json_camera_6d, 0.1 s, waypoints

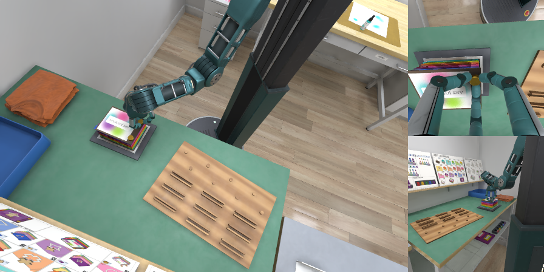R -257 -59 845, -16 43 89, 58 77 -27, 17, tips 0 -19 151, 13 8 151, -13 8 151. Base. Camera 863, 15 -43 -89
{"arm": {"position": [-0.257, -0.059, 0.845], "rotation": [0.795, -0.475, 0.376, 0.585, 0.765, -0.269], "gripper": 0.017, "thumb": [0.000, -0.019, 0.151], "index": [0.013, 0.008, 0.151], "middle": [-0.013, 0.008, 0.151]}, "base": [0.000, 0.000, 0.000]}

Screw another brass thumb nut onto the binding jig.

{"arm": {"position": [-0.257, -0.060, 0.845], "rotation": [0.837, -0.420, 0.352, 0.525, 0.798, -0.296], "gripper": 0.003, "thumb": [0.000, -0.018, 0.151], "index": [0.012, 0.007, 0.150], "middle": [-0.012, 0.007, 0.150]}, "base": [0.000, 0.000, 0.000]}
